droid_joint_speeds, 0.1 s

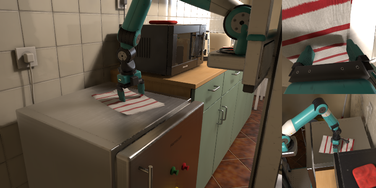R joints -17 56 109 8 19 33, 633 -18 23, -4 -15 -99, -31 -94 16, 94. Torso joints 784. Camera 41 748 339, 55 -78 -31, -82 -58 1

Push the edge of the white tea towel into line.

[0.00, 0.00, 0.00, 0.00, 0.00, 0.00, 0.00, 0.000]
